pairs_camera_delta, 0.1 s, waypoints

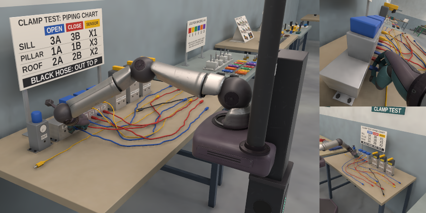R -385 107 1471, -29 69 66, 50 -48 72, 1, tips 14 37 105, 18 60 108, 6 45 63, -10 43 56, -22 42 50. Base. Camera 671, 2 -93 -37

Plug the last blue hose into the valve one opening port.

position x=-10 y=+1 z=-3 rotation rx=-0.7 ry=-1.0 rz=+0.2 grip=-1 thumb thumb_x=+6 thumb_y=+18 thumb_z=-12 index index_x=+5 index_y=-22 index_z=-15 middle middle_x=+0 middle_y=+0 middle_z=+0 ring ring_x=+0 ring_y=-1 ring_z=+0 little little_x=+1 little_y=-1 little_z=+1 | base forward=+0 left=+0 turn_left=+0.0
